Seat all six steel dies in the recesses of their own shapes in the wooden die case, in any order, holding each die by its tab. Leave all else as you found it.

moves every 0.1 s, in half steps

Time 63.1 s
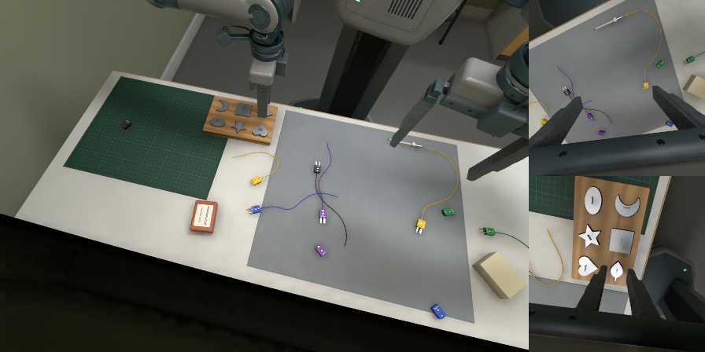C566 R503633361500600500520500598036e433573406 L577599303500600500587500451128e651567282

R502376499
R501380502e501404496
R502402501e501402502
R501440504
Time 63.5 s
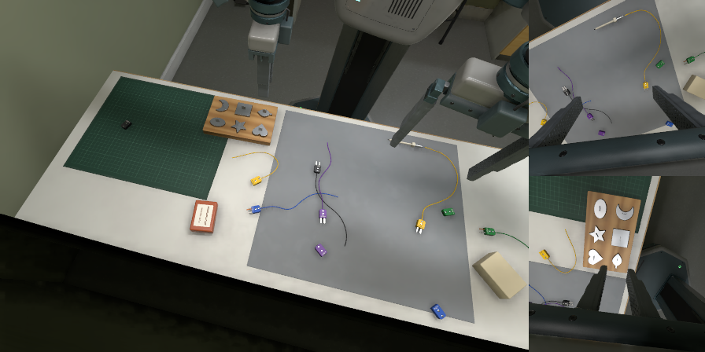C566 R503614361500600500520501598036e433558405 L577599303500600500587500451128e651567282

hold
R501490502
hold
hold
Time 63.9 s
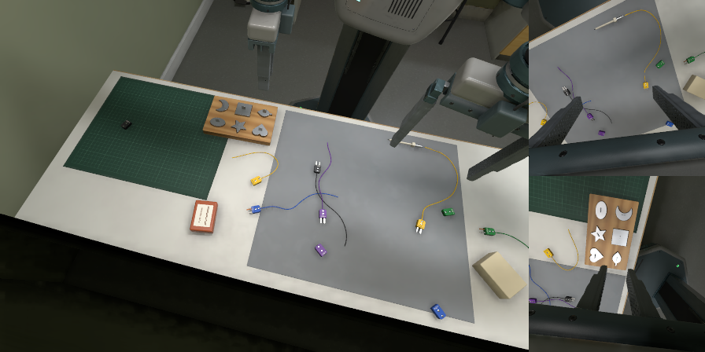C566 R503610361500600500520500598036e433554405 L577599303500600500587500451128e651567282

hold
hold
hold
hold
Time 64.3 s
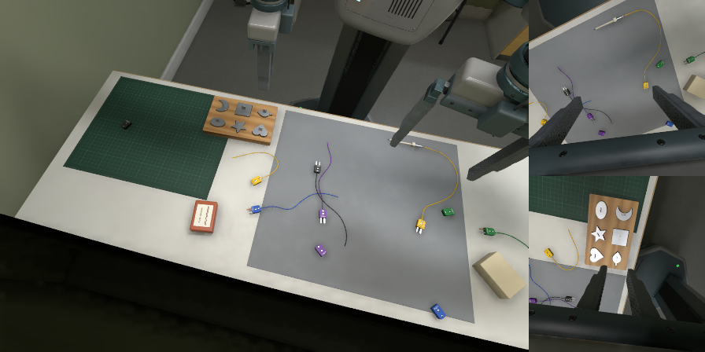C566 R504610361500600500520500598036e433554405 L577599303500600500587500451128e651567282

hold
hold
hold
